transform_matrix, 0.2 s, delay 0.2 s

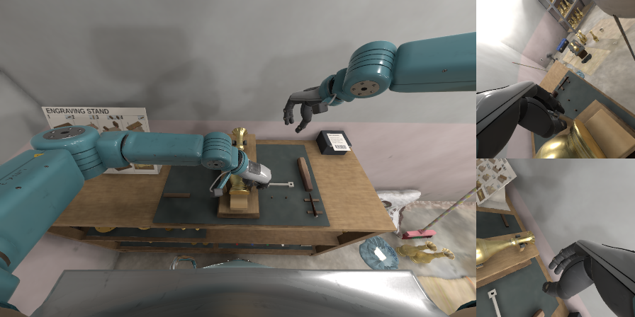R 495 -173 322, 1 0 -100, 91 41 1, 27, tips 15 26 125, 24 68 126, 6 68 125. L 369 -58 173, 20 -1 -98, 4 100 -1, 9, tips 16 -33 124, 25 -57 125, 6 -56 125. Base. Head 0 52. Camera 112 0 643, 61 0 -79, 0 -100 0
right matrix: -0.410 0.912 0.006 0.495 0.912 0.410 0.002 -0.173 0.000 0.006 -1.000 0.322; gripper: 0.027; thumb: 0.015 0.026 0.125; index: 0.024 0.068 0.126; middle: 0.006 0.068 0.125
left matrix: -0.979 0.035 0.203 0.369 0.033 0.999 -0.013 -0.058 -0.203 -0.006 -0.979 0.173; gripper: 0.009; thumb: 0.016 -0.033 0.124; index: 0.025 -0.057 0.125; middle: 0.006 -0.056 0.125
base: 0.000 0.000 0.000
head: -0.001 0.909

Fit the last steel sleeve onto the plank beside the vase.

right index: 0.024 0.069 0.126
left matrix: -0.979 0.035 0.203 0.369 0.033 0.999 -0.014 -0.058 -0.203 -0.007 -0.979 0.173; thumb: 0.015 -0.032 0.124; index: 0.024 -0.058 0.125; middle: 0.006 -0.057 0.125
